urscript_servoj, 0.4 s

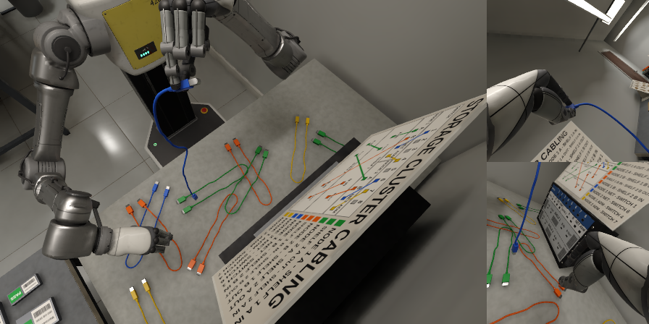R joints 21 49 3 111 80 -77 -19, 621 -354 192, 14 22 -97, 66 71 25, 14, tips 15 29 134, 16 72 136, 7 47 80, -11 43 72. L joints 76 16 -22 118 34 -68 29, 582 -129 649, 56 -63 -54, -22 51 -83, 0, tips 17 -41 134, 17 -65 137, 7 -49 68, -11 -47 60. Torso joints 697. Base. Camera 830 -220 941, -29 24 -93, 65 76 -1
servoj([0.3694, 0.8631, 0.0490, 1.9299, 1.3928, -1.3375, -0.3287]) # right
rq_move(220) # right
set_thumb([0.015, 0.029, 0.134]) # right
set_index([0.016, 0.072, 0.136]) # right
set_middle([0.007, 0.047, 0.080]) # right
set_ring([-0.011, 0.043, 0.072]) # right
servoj([1.3296, 0.2773, -0.3915, 2.0612, 0.5879, -1.1896, 0.5005]) # left
rq_move(255) # left
set_thumb([0.017, -0.041, 0.134]) # left
set_index([0.017, -0.065, 0.137]) # left
set_middle([0.007, -0.049, 0.068]) # left
set_ring([-0.011, -0.047, 0.060]) # left
set_torso([0.697])
set_base([0.000, 0.000, 0.0000])

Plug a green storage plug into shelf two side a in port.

set_index([0.016, 0.072, 0.135]) # right
servoj([1.3447, 0.2724, -0.3781, 2.0407, 0.6035, -1.1380, 0.4730]) # left
set_thumb([0.021, -0.068, 0.122]) # left
set_index([0.022, -0.034, 0.124]) # left
set_middle([0.007, -0.048, 0.068]) # left
set_base([0.000, 0.000, 0.0001])
